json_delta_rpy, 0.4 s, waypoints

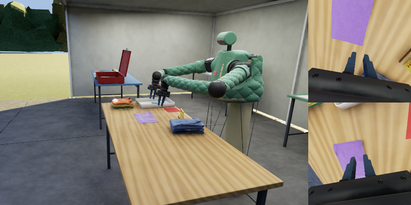R 743 -152 154, 20 0 -98, -98 0 -20, 20. L 743 87 154, 20 0 -98, -98 0 -20, 20. Base. Camera 1352 1800 644, -30 -92 -25, -95 30 3

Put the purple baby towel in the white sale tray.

{"right": {"position": {"x": 1.5, "y": -0.4, "z": 5.4}, "rotation": {"roll": -0.3, "pitch": 1.2, "yaw": -0.1}}, "left": {"position": {"x": 2.5, "y": -0.1, "z": 5.7}, "rotation": {"roll": -0.1, "pitch": 1.0, "yaw": 0.0}}, "base": {"forward": 0.1, "left": 0.0, "turn_left": 0.0}}
